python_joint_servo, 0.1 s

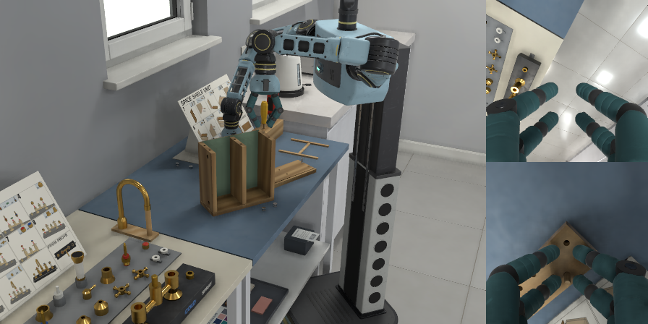R joints 60 64 -107 100 -116 51 -130, 366 -323 859, 0 0 -100, 100 -5 0, 12, tips 19 -15 131, 19 14 130, -19 14 130, -19 -14 130. L joints 136 58 -124 103 -78 94 -158, 473 326 1271, 8 18 -98, -96 28 -3, 18, tips 19 17 131, 19 -17 131, -19 -17 131, -19 17 131. Torso joints 872. Base. Camera 1009 1743 1869, -29 -86 -43, -95 32 0
right.servo_j([1.055, 1.123, -1.872, 1.748, -2.017, 0.885, -2.270])
right.gripper.move(0.012)
right.move_thumb(0.019, -0.015, 0.131)
right.move_index(0.019, 0.014, 0.130)
right.move_middle(-0.019, 0.014, 0.130)
right.move_ring(-0.019, -0.014, 0.130)
left.servo_j([2.370, 1.007, -2.161, 1.795, -1.354, 1.640, -2.764])
left.gripper.move(0.018)
left.move_thumb(0.019, 0.017, 0.131)
left.move_index(0.019, -0.017, 0.131)
left.move_middle(-0.019, -0.017, 0.131)
left.move_ring(-0.019, 0.017, 0.131)
torso.move(0.872)
base.move(0.000, 0.000, 0.000)

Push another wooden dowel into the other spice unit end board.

right.servo_j([1.050, 1.117, -1.873, 1.740, -2.021, 0.878, -2.266])
right.gripper.move(0.015)
right.move_thumb(0.019, -0.016, 0.131)
right.move_index(0.019, 0.016, 0.131)
right.move_middle(-0.019, 0.016, 0.131)
right.move_ring(-0.019, -0.016, 0.131)
left.gripper.move(0.017)
left.move_thumb(0.019, 0.016, 0.131)
left.move_middle(-0.019, -0.017, 0.132)
